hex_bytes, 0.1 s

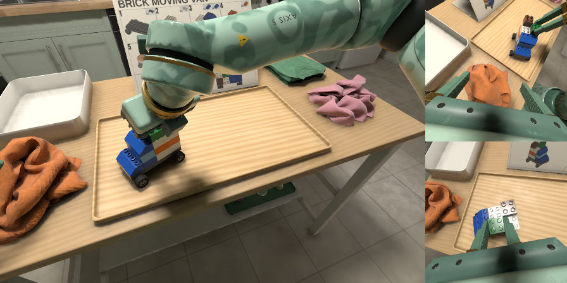R -119 264 304, -41 81 42, 72 0 69, 30. L -364 232 225, 44 78 44, 70 1 -71, 110. Base. Head -21 45. Camera 382, 0 71 71, 100 0 0

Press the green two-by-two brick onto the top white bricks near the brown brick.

800800800800800800DBF800800800800800800000800800800800800
